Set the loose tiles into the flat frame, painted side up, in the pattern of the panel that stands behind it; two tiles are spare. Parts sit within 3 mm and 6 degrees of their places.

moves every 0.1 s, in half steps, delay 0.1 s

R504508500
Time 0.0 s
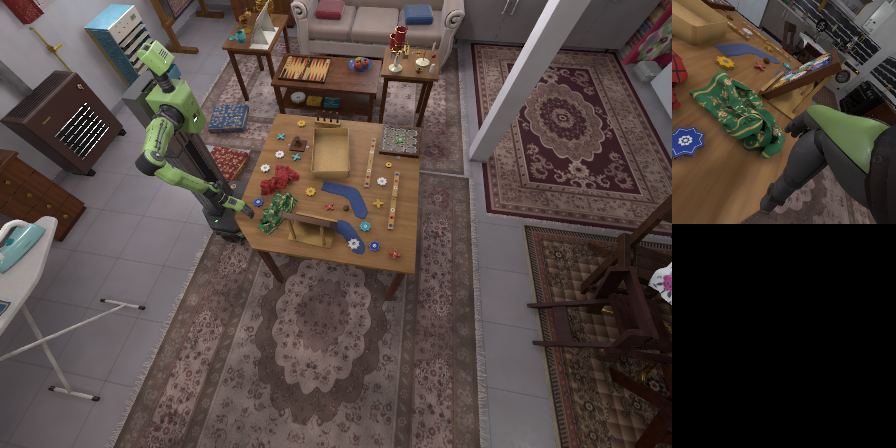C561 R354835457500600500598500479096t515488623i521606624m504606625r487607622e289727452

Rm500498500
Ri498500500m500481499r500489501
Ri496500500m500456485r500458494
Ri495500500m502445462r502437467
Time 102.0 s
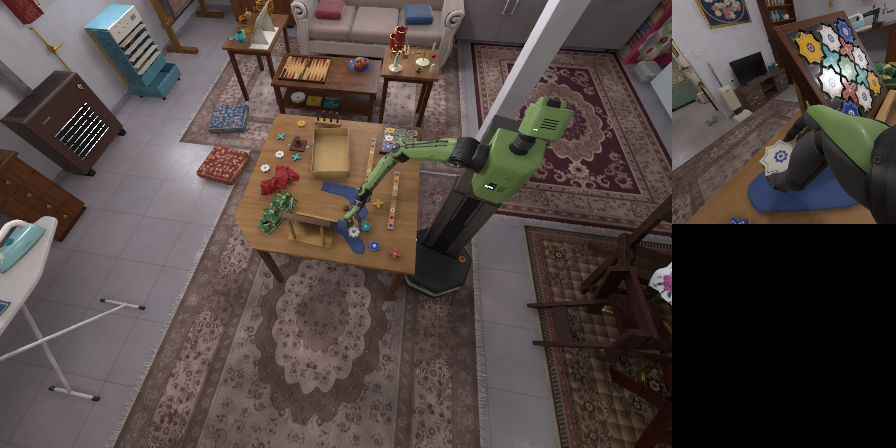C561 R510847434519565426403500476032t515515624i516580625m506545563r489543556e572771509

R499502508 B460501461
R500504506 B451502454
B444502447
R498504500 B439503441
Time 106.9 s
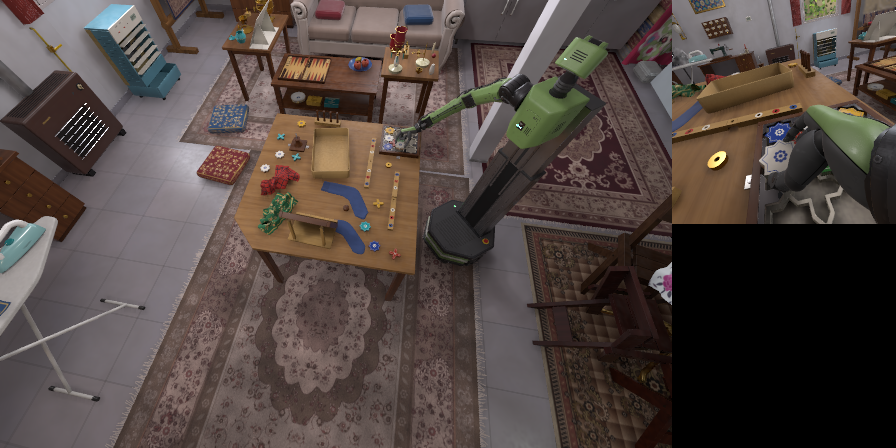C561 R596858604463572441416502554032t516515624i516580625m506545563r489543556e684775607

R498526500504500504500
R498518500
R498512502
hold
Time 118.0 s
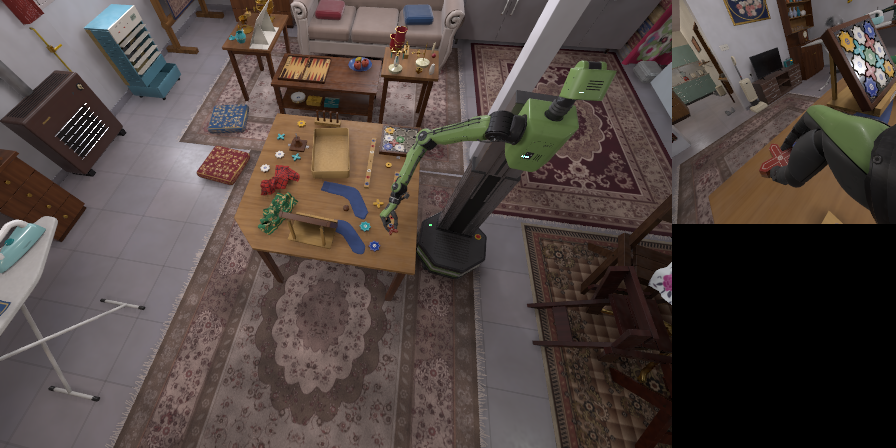C561 R558839440522565427404500471016t516524624i515564625m507545563r490543556e609769533

B471502424
B470502422
B470502419
B469503417
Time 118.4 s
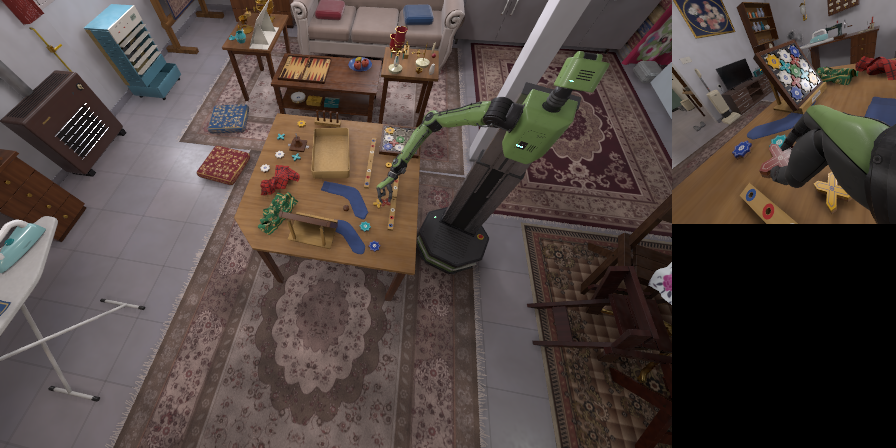C561 R556839487505565424400500493015t516524624i515564625m507545563r490543556e627768567

B468503416
B469503418
B469503420
B470503421
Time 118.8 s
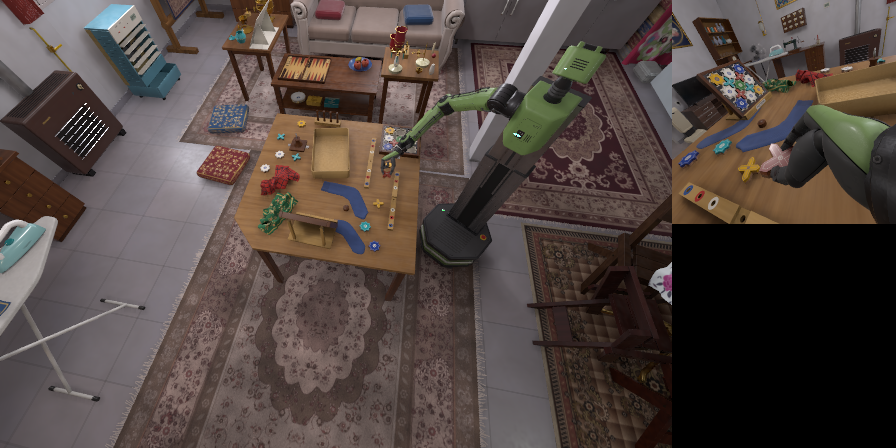C561 R566839538486565425402500519015t516524624i515564625m507545564r490543556e655768597

B471502424
B472502428
B474502430
B476502435
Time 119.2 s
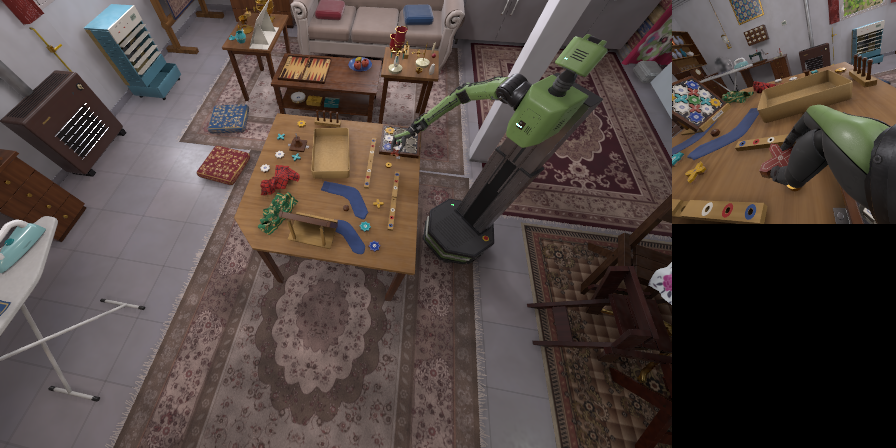C561 R586839581469565430409500541015t516524624i515564625m507545564r490543556e685768618

B478502441
B480502448
R496504498 B483502455
B486501461
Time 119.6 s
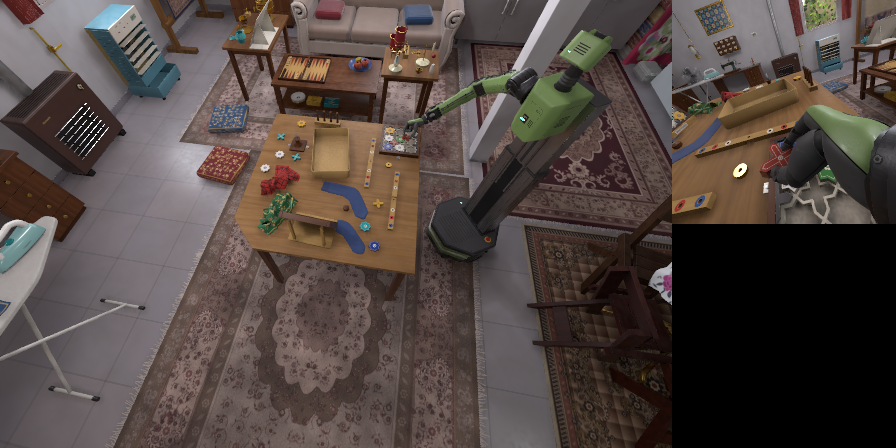C561 R605839607459565436416500554015t516524624i515564625m507545564r490543556e705768626

R494506498 B488501468
B491501476
R494504498 B495501484
Rt500507499r500500501 B498501492
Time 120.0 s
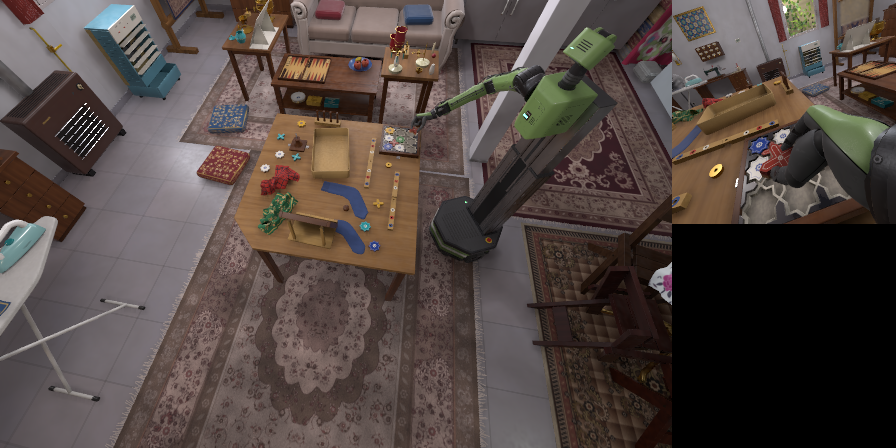C561 R619839621452565440422500563015t516524624i515564625m507545564r490543556e721769631

hold
hold
hold
hold
